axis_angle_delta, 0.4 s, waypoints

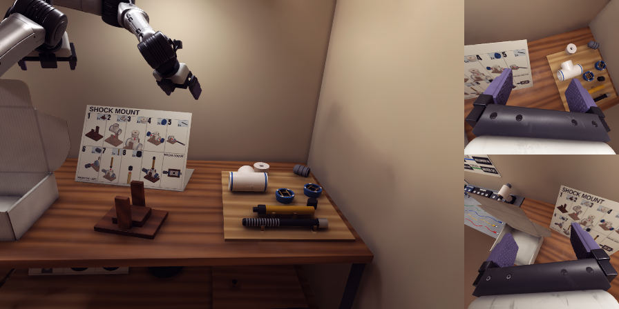R 295 79 458, -44 72 -53, 85 52 0, 94. L 618 213 376, 30 64 -71, 91 -42 0, 94. Base. Camera 742 -668 539, 5 92 -39, 100 -3 6

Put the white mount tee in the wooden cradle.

right position: 0.1 0.0 0.0
left position: 0.1 0.0 0.1
base: 8.2 0.4 -8.9
